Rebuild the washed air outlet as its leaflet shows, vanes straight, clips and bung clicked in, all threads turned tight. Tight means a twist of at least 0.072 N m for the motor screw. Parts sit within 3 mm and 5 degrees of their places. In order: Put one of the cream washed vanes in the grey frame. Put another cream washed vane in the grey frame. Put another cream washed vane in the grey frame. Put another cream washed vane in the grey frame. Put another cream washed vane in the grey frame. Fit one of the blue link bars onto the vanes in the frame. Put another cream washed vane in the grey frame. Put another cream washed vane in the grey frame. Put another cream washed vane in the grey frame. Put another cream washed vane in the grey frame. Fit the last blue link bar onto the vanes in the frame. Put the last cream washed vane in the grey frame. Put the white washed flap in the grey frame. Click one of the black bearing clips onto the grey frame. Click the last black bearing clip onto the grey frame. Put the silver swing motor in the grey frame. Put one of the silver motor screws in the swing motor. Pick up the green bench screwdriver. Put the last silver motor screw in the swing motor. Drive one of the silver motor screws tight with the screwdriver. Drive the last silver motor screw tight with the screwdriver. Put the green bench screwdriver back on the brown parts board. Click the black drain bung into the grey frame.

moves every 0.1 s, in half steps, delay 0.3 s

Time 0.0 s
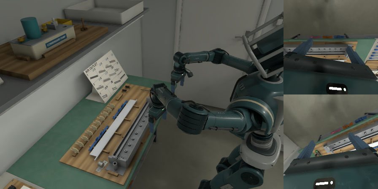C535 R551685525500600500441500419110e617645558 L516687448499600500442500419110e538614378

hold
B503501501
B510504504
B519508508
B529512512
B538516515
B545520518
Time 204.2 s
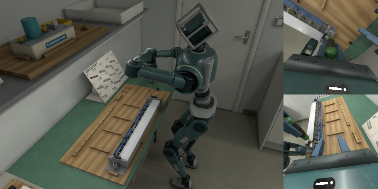C535 R490703598467550420407500537044e573691676 L511698577500600499517501599029e483637508

L500502500500510497500
L500498500
L501494498501488498500
L501492498500452500500
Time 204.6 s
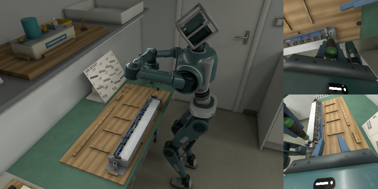C535 R490703598467550420407500537044e573691676 L511698577499600499576501565029e483640508

L500496500500410500500e506482499
L499500502499390502500
L499500502499386502500
L500500500500386500500e506480499
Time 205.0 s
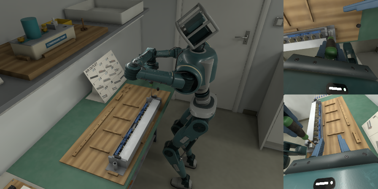C535 R490703598468550420407500537044e573691676 L511697576500600499563500577029e483639507

L500500500500386500500
L498500499499386502500
L498500499499386502500e508476499
L498500499499386502500
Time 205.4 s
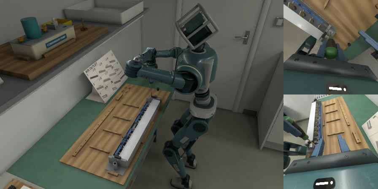C535 R490702598468550420407500537044e573691676 L511698577501600499486501599029e484635507

L500500500500386500500e510474500
L500500500500386500500
L500500500500386500500
L500500500499386502500e512472501
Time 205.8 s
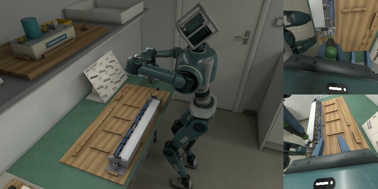C535 R490703598468550420407500537044e573691676 L511698576501600500416501555029e485631507

L500498497499386502500
L501498498500386500500e514470500
L501500498500384500500
L500500500500384500500e518468506
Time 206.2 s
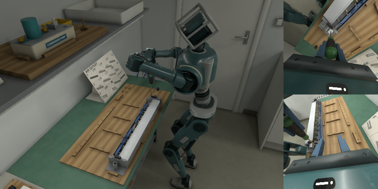C535 R490703598468550420407500537044e573691676 L511698576501600500407501463029e488624507

L500500500499386502500
L501500498499386502500
L501500498500386500500e523466506
L500500500500386500500
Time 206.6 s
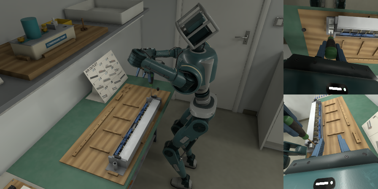C535 R490703598468550420407500537044e573691676 L511698576501600501457501410029e491619508

L500500500499394502500
L500500500499432502500
L500504500
L500508500500496500500
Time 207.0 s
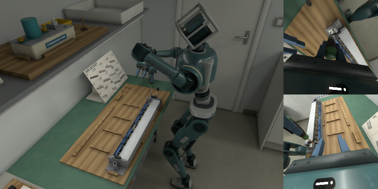C535 R490703598468550420407500537044e573691676 L511698576500600500548500412029e497610510

L500512497
hold
hold
L498510499
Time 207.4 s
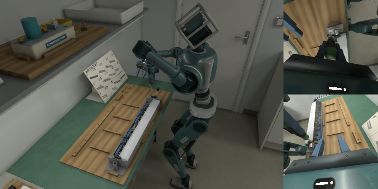C535 R490703598468550420407500537044e573691676 L511698576500600501565501424029e497610510

hold
L500510500498508499500
L500510500498550499500e490514500
L500510497500594497500e479528495
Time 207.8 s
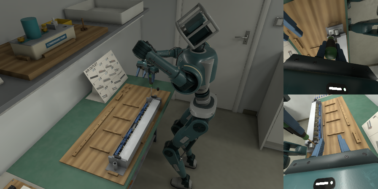C535 R490703598467550420407500537044e573691676 L511698576500600501565501424029e497610510

L500510497500614497500e473538490
L498510499500618497500e473540493
L498512499500618497500e475540494
L500512500500618497500e478538496
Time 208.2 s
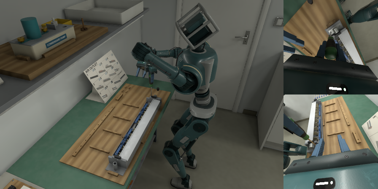C535 R490703598467550420407500537044e573691676 L511698576500600500526500403029e495612510

L500512500501620498500e480538498
L500512500500620497500e480538498
L499512502500620497500e483536500
L499512502500618497500e484534501
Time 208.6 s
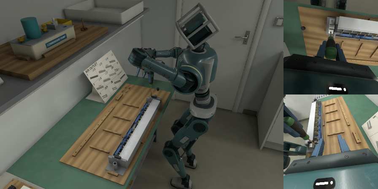C535 R490703598467550420407500537044e573691676 L511698576500600500435500424029e490621508

L500512500501618496500e486532500
L500512500501620496500e486532500
L502512501501620498500e487532501
L503512500501618498500e489532502
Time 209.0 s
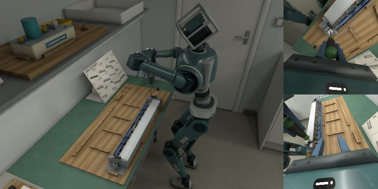C535 R490703598467550420407500537044e573691676 L511698577501600499401501490029e488626508

L503512500501618496500e490530500
L502512501501614496500e490528500
L503512500500588497500e493520500
L501512498500558497500
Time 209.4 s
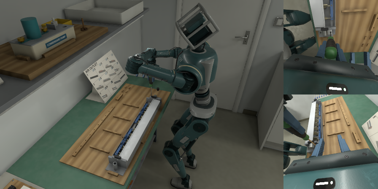C535 R490703598467550420407500537044e573691676 L511698577500600498436501577029e485632508

L501512498500544497500
L501512498500540497500
L501512498500540497500
L501512498500546497500
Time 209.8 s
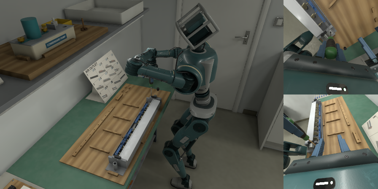C535 R490703598467550420407500537044e573691676 L511698577499600498477502597029e484634509

L501512498501572496500e495518497
L501512498501602496500e493522495
L502512497500616497500e492526497
L502510497500608497500e494522498
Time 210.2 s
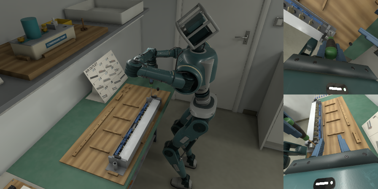C535 R490703598467550420407500537044e573691676 L511698577499600498510502600029e484636509

L501508498500560497500
L500504500500512497500
L500498500500494497500
L501494498498488499500
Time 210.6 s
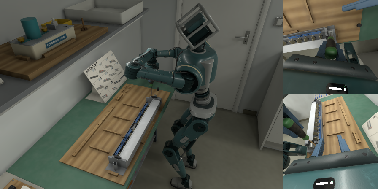C535 R490703598467550420407500537044e573691676 L512698577499600499575502566029e483639508

L503494500500452500500
L502498501500412500500e504482501
L499500502499390502500
L497500500499386502500
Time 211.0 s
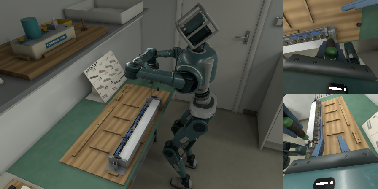C535 R490703598468550420407500537044e573691676 L512698577500600499569501572029e483639508

L497500500499386502500e506482499
L497500500499386502500
L499500502499386502500e508474499
L499500502500386503500
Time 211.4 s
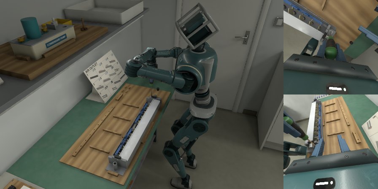C535 R490703598468550420407500537044e573691676 L511698577501600498486502599029e484634508

L498500499500386503500
L498500499499386502500e508476496
L498500499500384500500
L498500499499384502500e511472498
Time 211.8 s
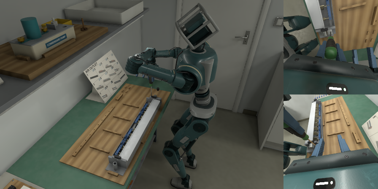C535 R490703598468550420407500537044e573691676 L511698577501600499417501555029e486630508

L500500497499386502500
L500500497499386502500e514472500
L501500498500386500500
L501498498499386502500e516468502
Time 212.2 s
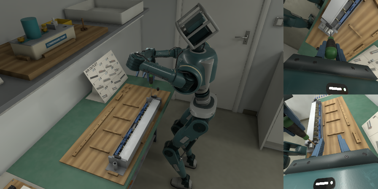C535 R490703598468550420407500537044e573691676 L511698577501600499401501483029e487626508

L501498498499386502500
L501500498499390502500e521466505
L501502498499416502500
L500500500499446502500
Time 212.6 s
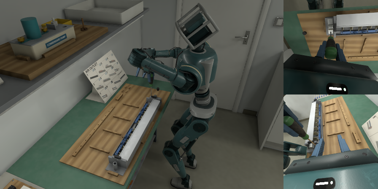C535 R490702598468550420407500537044e573691676 L511698576501600500447500415029e491619508

L500500500500460500500
L500500500500462500500
L501500498500462500500
L501500498499458502500
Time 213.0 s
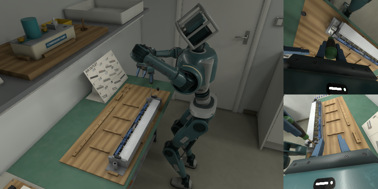C535 R490703598468550420407500537044e573691676 L511698576501600500504500400029e494614509

L501500498499432502500e520474510
L501500498499410502500
L501502498497436500500
L500504500497476500500
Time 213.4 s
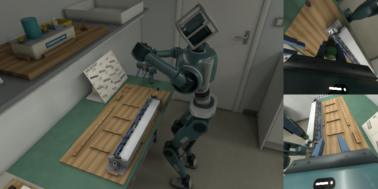C535 R490703598468550420407500537044e573691676 L511698576500600501532500405029e495612509

L500510500
L501512498
L500512497
L500512497
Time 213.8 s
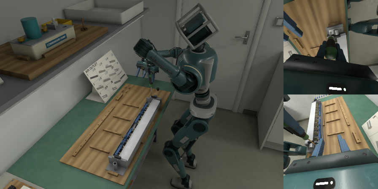C535 R490703598468550420407500537044e573691676 L511698576500600501565501424029e499608511

hold
hold
L500512497498548499500e487516498
L500510497500596497500e476530493
L500510497500618497500e470538491
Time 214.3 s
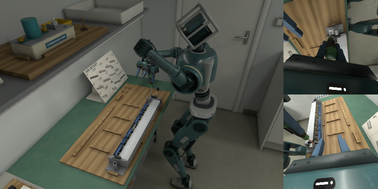C535 R490703598467550420407500537044e573691676 L511698576500600500565501424029e499608511

L498510499500620497500e471540492
L498510499498618499500e473542493
L500510500500618497500e475540494
L500510500500620497500e478536496
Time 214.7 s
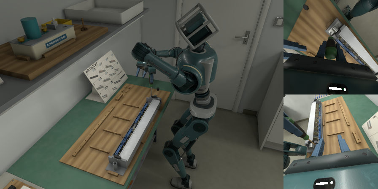C535 R490703598467550420407500537044e573691676 L511698576500600501504501400029e495612510

L500510500500620497500e480536498
L500510500500618497500e481536496
L500510500500618497500e482534497
L500510500500620497500e484534498
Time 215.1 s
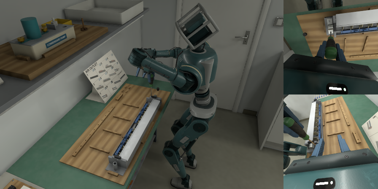C535 R490703598467550420407500537044e573691676 L511698576500600500427500432029e491619508

L502510501500620497500e484532498
L502510501500618497500e486532500
L502510501501618496500e487532501
L501510498501620496500e490530497
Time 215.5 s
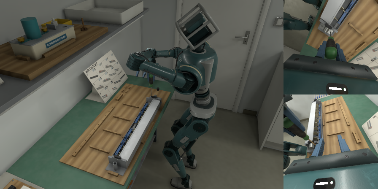C535 R490703598467550420407500537044e573691676 L511698577500600499401500512029e488626508

L501510498501620496500e490528497
L503510500501618496500e490528497
L503510500500618497500e490528500
L503510500500618497500e491528499
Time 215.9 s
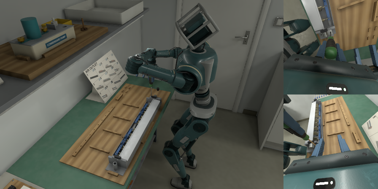C535 R490703598467550420407500537044e573691676 L511699577500600499445501583029e485631508

L501510498501620496500e492526497
L501510498501620496500e492526494
L502510497501610496500e493524495
L501506498
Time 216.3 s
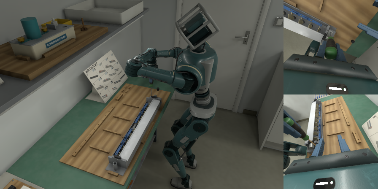C535 R490703598467550420407500537044e573691676 L511699577499600499527501596029e484635508

L501502498500510497500
L501498498
L503494500498488499500
L502492501498452499500
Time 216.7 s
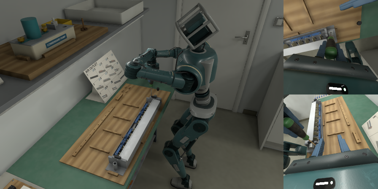C535 R490703598468550420407500537044e573691676 L511699577499600500576501565029e483638508

L500496500498410499500
L499500502500390500500e506480499
L499500502499386502500
L499500502499386502500e507476500
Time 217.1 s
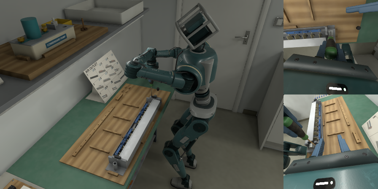C535 R490703598468550420407500537044e573691676 L512698577500600499556501583029e483637508

L500500500499386502500
L498500499500386503500
L498500499500386503500e508476499
L498500499500386500500
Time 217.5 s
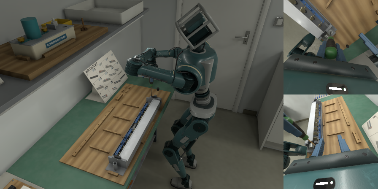C535 R490703598468550420407500537044e573691676 L511698577501600499465501594029e485632508

L500500500500386500500e512472501
L497500500499386502500
L500500500499386502500e513472502
L500500500500384500500
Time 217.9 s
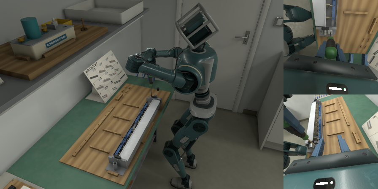C535 R490703598468550420407500537044e573691676 L511698576501600500411501546029e486629507

L500498497500386500500e516470499
L500498497499386502500
L501500498499386502500
L500500500500386500500e520468507
